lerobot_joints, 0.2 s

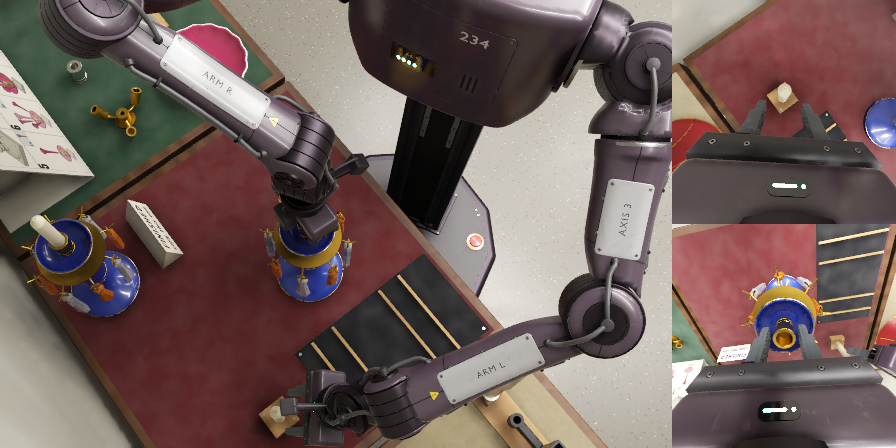R joints 113 26 -128 130 -56 -1 -143, 323 -105 268, 0 0 -100, 49 87 0, 40. L joints 61 21 -90 63 -42 -4 -123, 578 1 127, 20 -46 -86, -91 -40 0, 50. Torso joints 917. Base. Camera 656 92 1387, -30 -13 -95, -44 90 2
{"right_j1.pos": 112.5, "right_j2.pos": 25.7, "right_j3.pos": -127.9, "right_j4.pos": 130.0, "right_j5.pos": -56.3, "right_j6.pos": -1.1, "right_j7.pos": -143.3, "right_grip.pos": 36, "left_j1.pos": 61.3, "left_j2.pos": 20.8, "left_j3.pos": -89.6, "left_j4.pos": 63.3, "left_j5.pos": -41.7, "left_j6.pos": -3.8, "left_j7.pos": -122.8, "left_grip.pos": 46, "t1.pos": 916.6, "forward.pos": 0.0, "left.pos": 0.0, "turn_left.pos": 0.0}

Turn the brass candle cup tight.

{"right_j1.pos": 112.5, "right_j2.pos": 25.7, "right_j3.pos": -127.8, "right_j4.pos": 130.0, "right_j5.pos": -56.3, "right_j6.pos": -1.1, "right_j7.pos": -142.8, "right_grip.pos": 0, "left_j1.pos": 61.3, "left_j2.pos": 20.8, "left_j3.pos": -89.6, "left_j4.pos": 63.3, "left_j5.pos": -41.7, "left_j6.pos": -3.8, "left_j7.pos": -122.8, "left_grip.pos": 46, "t1.pos": 916.6, "forward.pos": 0.0, "left.pos": 0.0, "turn_left.pos": 0.0}
